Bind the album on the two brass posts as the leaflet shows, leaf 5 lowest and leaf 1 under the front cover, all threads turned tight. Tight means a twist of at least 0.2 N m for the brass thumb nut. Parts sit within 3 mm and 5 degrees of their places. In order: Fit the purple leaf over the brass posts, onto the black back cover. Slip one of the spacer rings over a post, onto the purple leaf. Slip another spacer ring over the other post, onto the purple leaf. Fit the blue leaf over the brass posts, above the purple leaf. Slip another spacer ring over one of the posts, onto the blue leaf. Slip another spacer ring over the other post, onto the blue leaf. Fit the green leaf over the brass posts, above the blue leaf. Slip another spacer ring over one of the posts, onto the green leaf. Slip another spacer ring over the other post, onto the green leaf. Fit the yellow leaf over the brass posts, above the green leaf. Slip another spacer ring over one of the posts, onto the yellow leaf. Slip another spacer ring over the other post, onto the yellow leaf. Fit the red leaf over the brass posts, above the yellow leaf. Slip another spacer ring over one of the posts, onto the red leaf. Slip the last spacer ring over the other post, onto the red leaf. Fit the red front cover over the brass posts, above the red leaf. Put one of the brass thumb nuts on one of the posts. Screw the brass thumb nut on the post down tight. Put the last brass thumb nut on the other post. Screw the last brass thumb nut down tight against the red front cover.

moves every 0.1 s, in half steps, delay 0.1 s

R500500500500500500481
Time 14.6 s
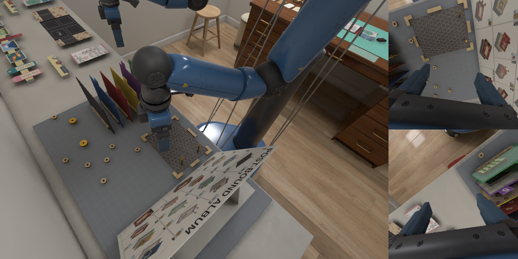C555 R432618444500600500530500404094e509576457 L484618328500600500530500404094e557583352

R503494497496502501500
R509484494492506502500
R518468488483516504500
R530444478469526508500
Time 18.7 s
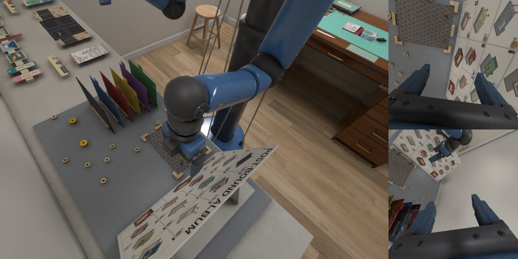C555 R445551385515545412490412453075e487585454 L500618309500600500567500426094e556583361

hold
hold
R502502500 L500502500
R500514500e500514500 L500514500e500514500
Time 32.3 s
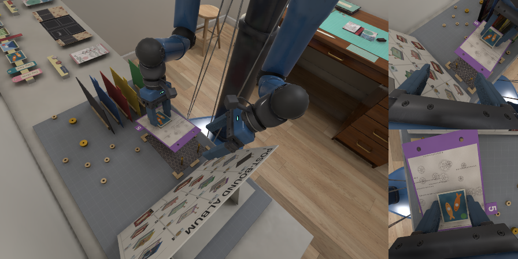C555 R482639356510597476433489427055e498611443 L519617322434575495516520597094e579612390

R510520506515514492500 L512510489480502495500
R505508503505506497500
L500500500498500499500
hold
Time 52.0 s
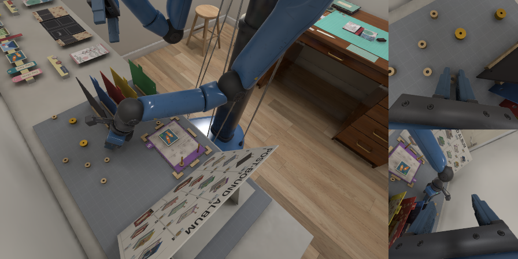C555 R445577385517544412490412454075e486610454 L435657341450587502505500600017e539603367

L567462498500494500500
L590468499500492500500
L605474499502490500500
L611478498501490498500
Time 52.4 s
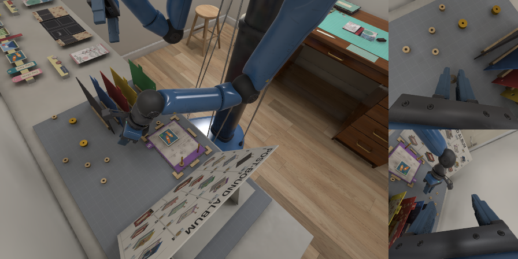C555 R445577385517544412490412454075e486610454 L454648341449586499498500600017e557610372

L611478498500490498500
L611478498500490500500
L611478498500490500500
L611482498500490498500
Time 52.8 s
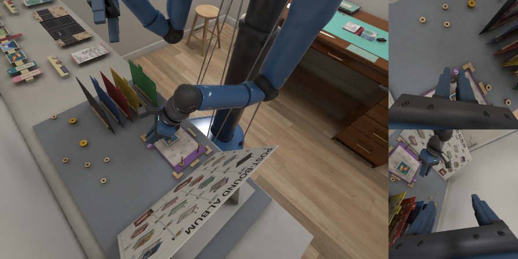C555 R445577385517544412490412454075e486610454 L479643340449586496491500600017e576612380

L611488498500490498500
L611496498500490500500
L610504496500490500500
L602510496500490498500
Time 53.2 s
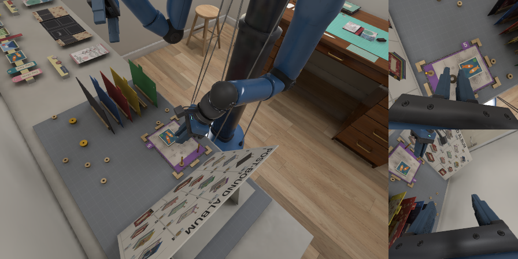C555 R445577385517544412490412454075e486610454 L500641339450586492484500599017e589611389

L588510499500492498500
L560508500
L533506498500496500500
L514504499
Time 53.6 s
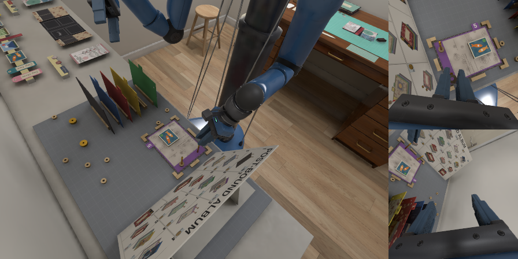C555 R445577385517544412490412454075e486610454 L517643339451586489479500598017e597606405

hold
hold
hold
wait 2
L498500499
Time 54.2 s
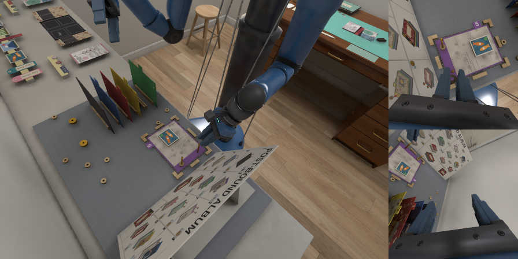C555 R445577385517544412490412454075e486610454 L518644339451586489478500598017e597606405

L493500498
L491502498
L489502498
L489500498
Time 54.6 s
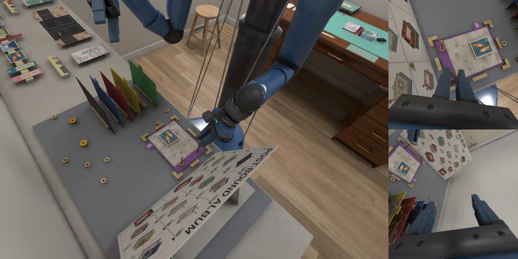C555 R445577385517545412490412454075e486610454 L516644338451586489478500598017e597607404

L489502498
L491504498
L493506498
L496506499
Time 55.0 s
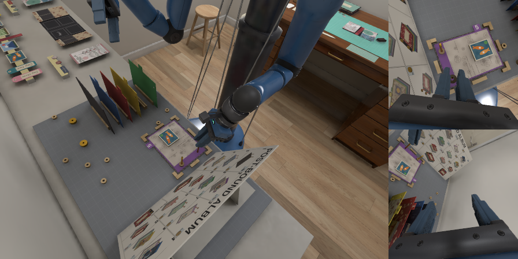C555 R445577385516545412490412454075e486610454 L514645338451586489478500598017e596607402

L498508500
L500510500
L500512500
L500510500
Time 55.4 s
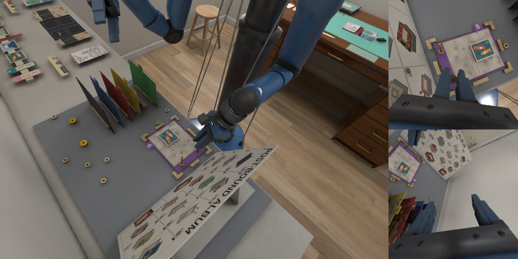C555 R445577385517545412490412454075e486610454 L514647338451586489478500598017e596607402

L500510500
L500512500
L502512500
L502512501
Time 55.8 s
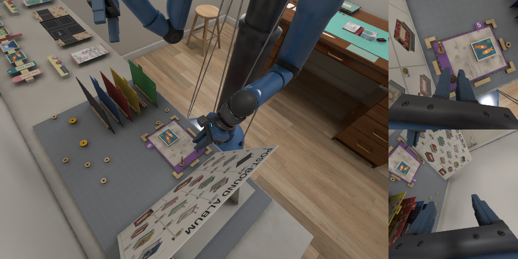C555 R445577385516544412490412454075e486610454 L513649338450586489478500598017e597607402

L502518501
L500500500
hold
hold
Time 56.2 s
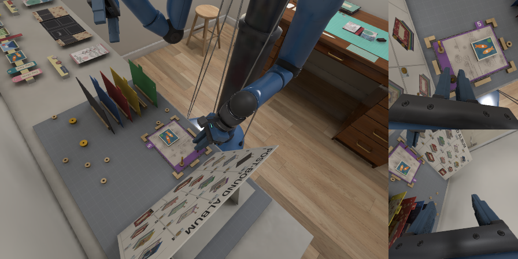C555 R445577385517545412490412454075e486610454 L513649338451586489478500598017e596607402

hold
hold
hold
hold
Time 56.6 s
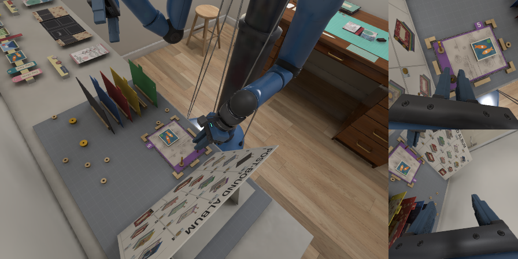C555 R445577385516544412490412454075e486610454 L513649338451586489478500598017e596607402

hold
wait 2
L502500501
L502504501
L500508500
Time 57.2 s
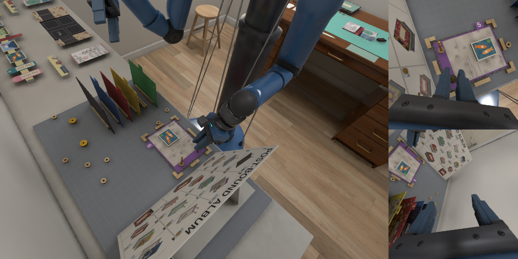C555 R445577385517544412490412454075e486610454 L514649338451586489478500598017e597607402

L500510500
L500510500
L500510500
L500510500
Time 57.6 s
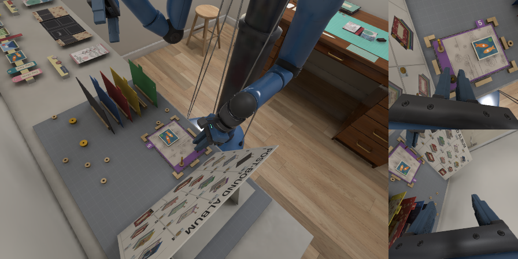C555 R445577385517545412490412454075e486610454 L514651338451586489478500598017e597607402

L500510500
L500510500
L500510500
L500512502
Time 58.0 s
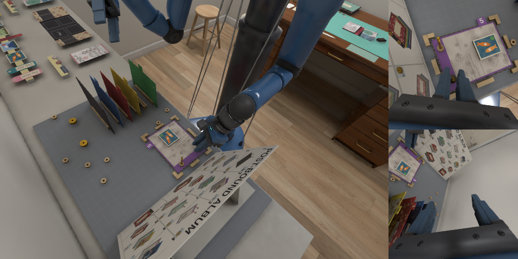C555 R445577385517545412490412454075e486610454 L514654338451586489478500598017e597607402

L500512502
L500510500
L500510500
L500510500
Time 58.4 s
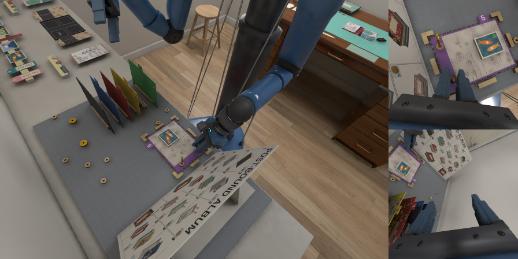C555 R445577385517545412490412454075e486610454 L514656338451586489478500598017e597607403

L502510500
L502510500
L500510500
L500510500
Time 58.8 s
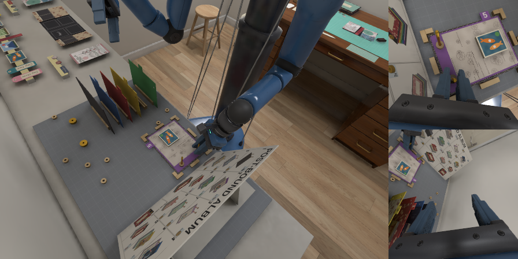C555 R445577385517545412490412454075e486610454 L514658338451586489478500598017e597607403

L500508500
L500506500
hold
L500502500500500500511
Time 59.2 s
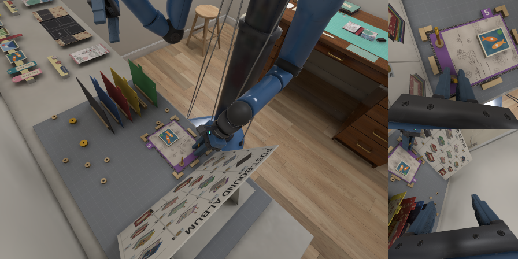C555 R445577385516545412490412454075e486610454 L514660338451586489478500598017e597607403

hold
hold
hold
hold
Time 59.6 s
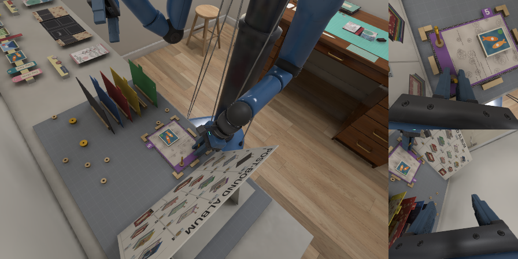C555 R445577385517544412490412454075e486610454 L514661338451586489478500598028e597607403

hold
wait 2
L500490500
L500478500
L500458500
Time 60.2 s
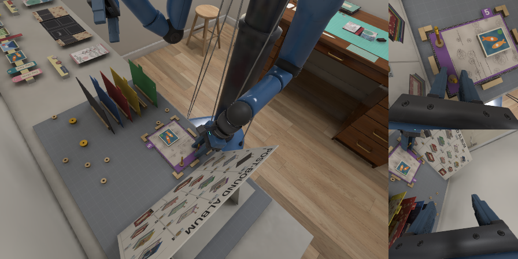C555 R445577385517545412490412454075e486610454 L514660338451586489478500598028e597607403

L498440500500502500500
L488430503500504502500
L475432508501510504494
L450448516504520509500
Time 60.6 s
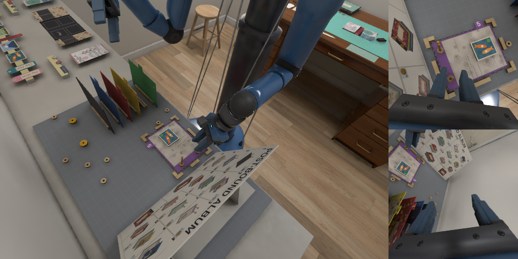C555 R445577385516544412490412454075e486610454 L513648338450586490480500598028e596607402

L422464525506530517500
L403478532507538521500
L393484536508544523500
L390486537508544525500
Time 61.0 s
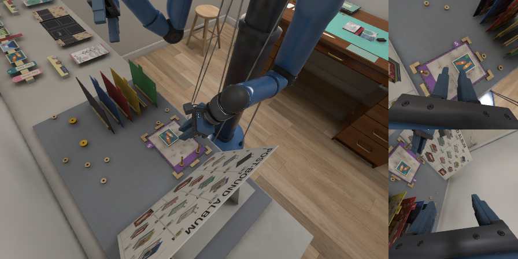C555 R445577385516545412490412454075e486610454 L497639344441580505501495600022e590611392

L390488537509544527500
L392488538508544525500
L392486538508544525500
L392486537508544525500
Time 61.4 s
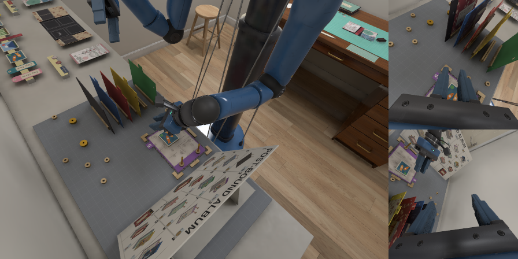C555 R445577385516545412490412454075e486610454 L473636352433568531536492593022e576612380

L395486536508544525500
L405488533508542523500
L418490528507534521500
L445492519504524516500
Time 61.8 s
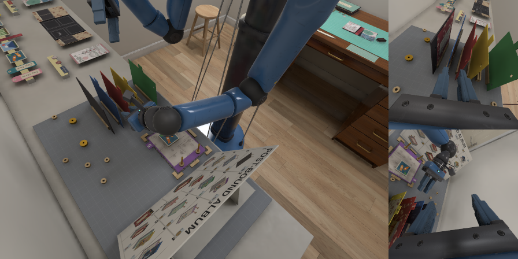C555 R445577385516545412490412454075e486610454 L450633360437553557565496576022e555609368

L470496511502514508500
L489498505
hold
hold
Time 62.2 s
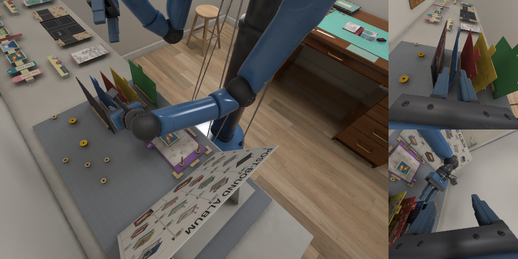C555 R445577385516545412490412454075e486610454 L442632364441547566574499567022e546606364

hold
L496502501
L495504503
L490506511
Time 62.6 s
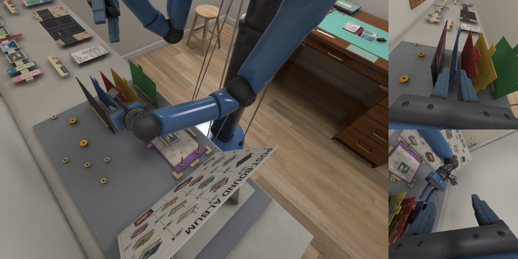C555 R445577385516545412490412454075e486610454 L441632364441547566574499567022e546606364

L487510515
L482514519500500502500
L480514521
L482512519
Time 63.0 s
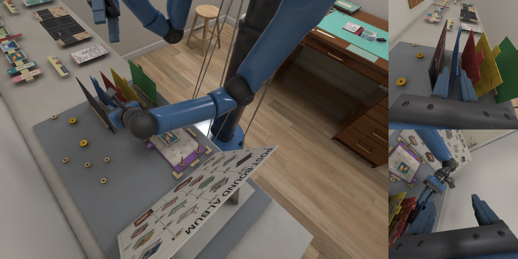C555 R445577385516545412490412454075e486610454 L438635367441547566574500567022e544605364

L483510516
L488508511
L495504505
hold
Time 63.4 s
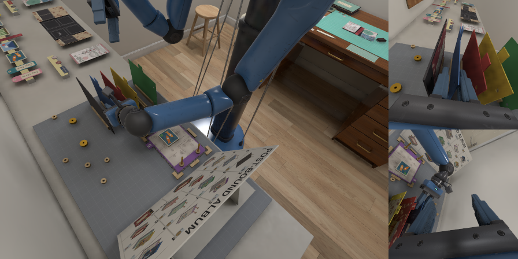C555 R445577385516545412490412454075e486610454 L435637370441547566574500567022e542605365

L500500502
L500500502500498500478
hold
hold
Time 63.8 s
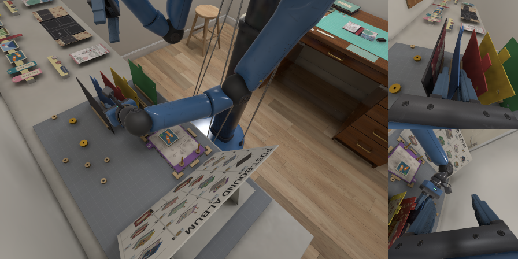C555 R445577385517545412490412454075e486610454 L435637371440547565574500567022e543605365

hold
hold
hold
hold
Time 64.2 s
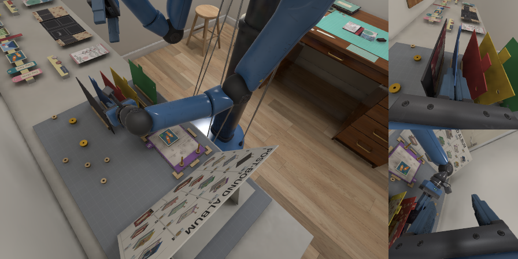C555 R445577385516544412490412454075e486610454 L435637371440547565574500568006e543605365

hold
R505504495 L500494498
R513512487504500501500 L500486498
R528524473509500502500 L501474498
R544536461511500502500 L507464494
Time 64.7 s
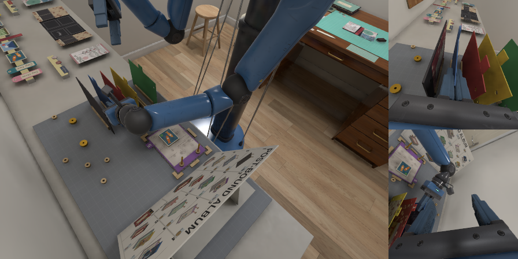C555 R447579383516547413490413452075e487611454 L435635371441547565574499568006e543605365

R552544450513500503500 L518460481
R557550445515500504500 L533462465
R559552445515500504500 L549470447
R559552445515502503500 L561478436
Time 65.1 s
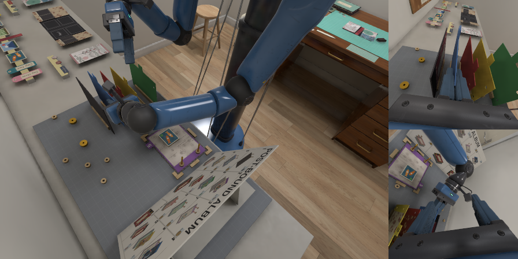C555 R459590371515556419492419443075e495612454 L440627365440547565574500568006e545606364

R553546448515502503500 L567480430
R547540456513500503500 L568480426
R532528470 L568482426
R517516484504500501500 L567482430502500500500
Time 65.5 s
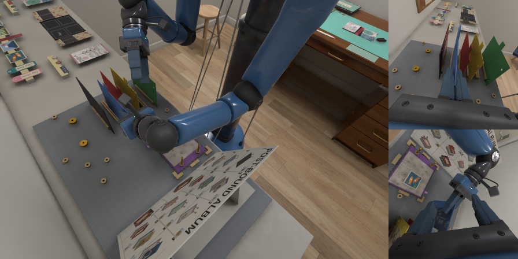C555 R470600360513564425494425434075e499612454 L455623348440547565573500568006e551607361

R507504494 L569478444509492496500
R502500500 L569472461519482491500
L568464484531468484500
L567458506542456479500
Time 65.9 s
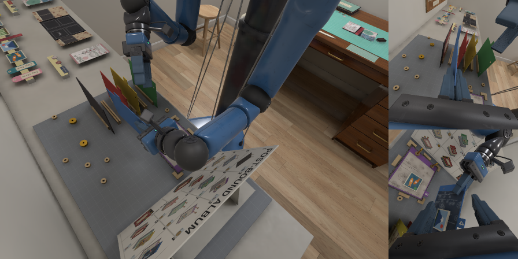C555 R471601359513566426494426433075e500612454 L470617337436543563566489575006e557608359

L568456517550450476500
L566456519552448475500
L560460518548452478500
L551464516543458481500
